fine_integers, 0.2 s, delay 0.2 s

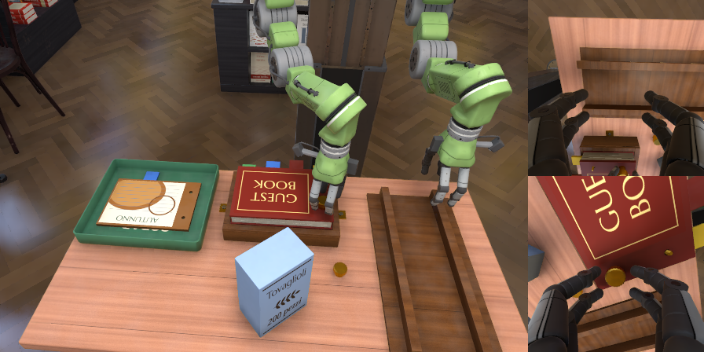R 470 -43 944, 0 1 -100, -95 31 0, 41, tips 19 -28 147, 18 29 147, -18 28 147, -18 -28 147. L 435 204 984, 0 -1 -100, 100 4 0, 79, tips 18 48 146, 18 -48 146, -18 -48 147, -18 48 146. Base. Camera 1095 -113 1609, -71 -9 -69, -12 99 0
47046,-4296,94355,-18469,25366,55,4080,1872,-2821,14695,1842,2859,14658,-1842,2781,14659,-1842,-2770,14654,43484,20424,98366,21813,22600,-116,7925,1847,4770,14620,1842,-4755,14650,-1842,-4846,14661,-1842,4848,14635,0,0,0

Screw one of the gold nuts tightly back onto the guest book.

45957,-3796,93972,-27705,14662,-15,4110,1870,-2818,14700,1842,2871,14654,-1842,2731,14679,-1842,-2801,14661,43497,20424,98367,21811,22598,-123,7941,1847,4784,14619,1842,-4785,14649,-1842,-4837,14669,-1842,4857,14628,-1,14,2
